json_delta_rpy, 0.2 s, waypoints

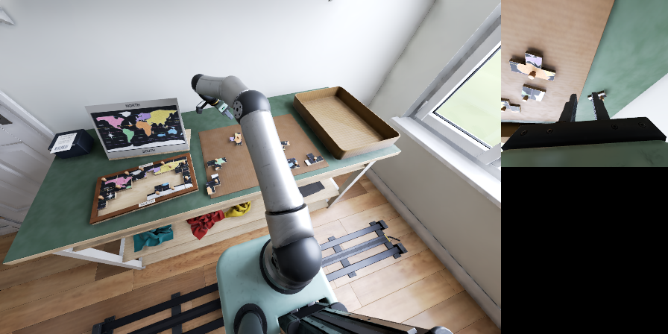R 745 15 87, 15 -47 -87, 95 31 0, 28. Base. Camera 3 128 631, 57 -18 -80, -30 -95 0

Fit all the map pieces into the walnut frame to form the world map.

{"arm": {"position": {"x": 29.9, "y": -31.6, "z": -2.3}, "rotation": {"roll": -2.6, "pitch": -1.1, "yaw": 9.0}}, "base": {"forward": 0.0, "left": 0.1, "turn_left": 0.0}}
